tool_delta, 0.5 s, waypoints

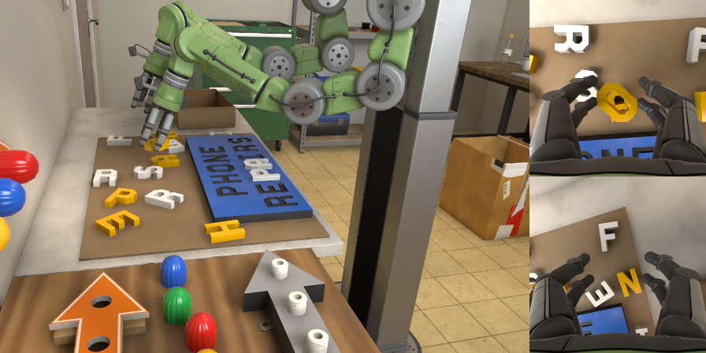R -325 351 1317, -36 93 -7, -3 6 100, 77, tips 18 -47 147, 18 46 147, -18 46 147, -18 -46 147. L -267 393 1131, -39 92 -7, -18 0 98, 57, tips 18 36 147, 18 -36 146, -18 -38 147, -18 39 147. Base. Camera 1292, 2 39 92, 100 -6 0

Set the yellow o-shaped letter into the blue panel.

R500500500500500500501t500500500i500500500m500500500r500500500 L394454456475499560501t500500500i500500500m500505500r500495500 B500500500
